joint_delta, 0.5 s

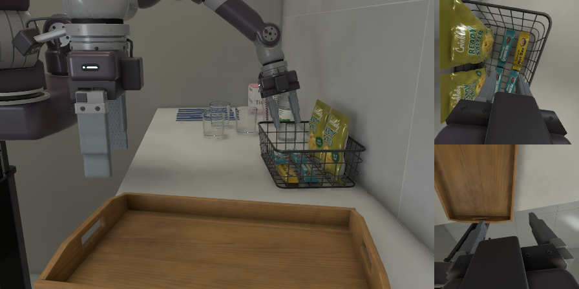R joints 50 17 11 111 0 41 -50, 294 -462 222, 0 0 -100, 0 -100 0, 94. L joints -8 60 0 67 17 39 -93, 638 65 136, 23 -22 -95, -97 -5 -23, 43. Torso joints 830. Camera 404 -930 369, 5 96 -28, 100 -5 0

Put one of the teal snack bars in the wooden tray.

R501499500501500499499500 L490658481338514513431500
